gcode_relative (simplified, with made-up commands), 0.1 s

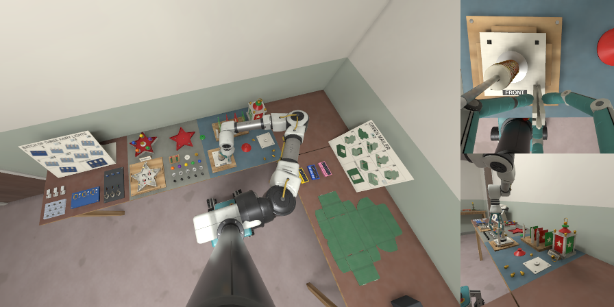R 392 -109 115, 1 -2 -100, -50 -87 2, 13, tips 0 -12 199, 12 7 199, -10 7 199. Base. Camera 37 -23 1148, 35 -10 -93, -28 -96 0

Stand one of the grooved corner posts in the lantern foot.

G91 G1 X0.0 Y0.0 Z0.0 A0.0 B0.0 C0.0 S14.0
M100 (thumb) 0.0 -1.7 0.6
M100 (index) 2.1 1.6 0.5
M100 (middle) -1.3 1.2 0.6
